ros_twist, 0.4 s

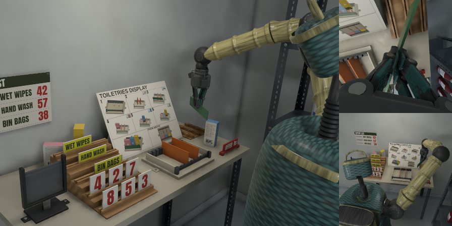R 776 -390 194, 1 -1 -100, -44 -90 0, 3. Base. Camera -192 776 659, 66 -67 -33, -69 -72 7

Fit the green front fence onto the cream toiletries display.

twist: {linear: {x: -0.186, y: 0.201, z: 0.005}, angular: {x: 0.01, y: 0.00, z: -1.19}}
gripper: {position: 0.000}
cmd_vel: {linear: {x: 0.000, y: 0.000}, angular: {z: 0.000}}
